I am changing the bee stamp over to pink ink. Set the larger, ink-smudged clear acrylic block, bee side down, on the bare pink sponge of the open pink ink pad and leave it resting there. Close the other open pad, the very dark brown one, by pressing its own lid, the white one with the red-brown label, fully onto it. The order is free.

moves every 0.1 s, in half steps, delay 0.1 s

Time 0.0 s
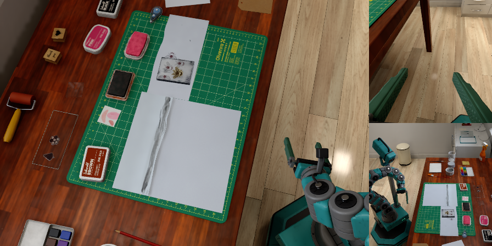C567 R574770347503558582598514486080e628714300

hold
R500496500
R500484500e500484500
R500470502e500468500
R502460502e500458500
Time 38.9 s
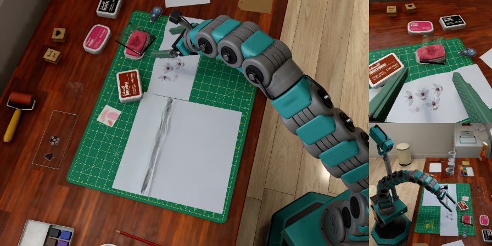C567 R475735411440568542556499583080e560698339

hold
hold
hold
hold
hold
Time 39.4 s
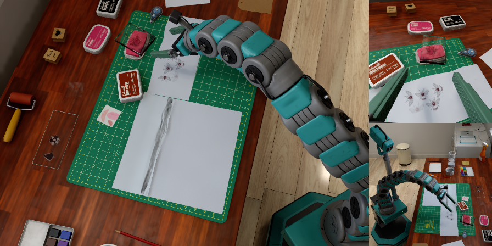C567 R475735411440568542556499583080e560698339

done
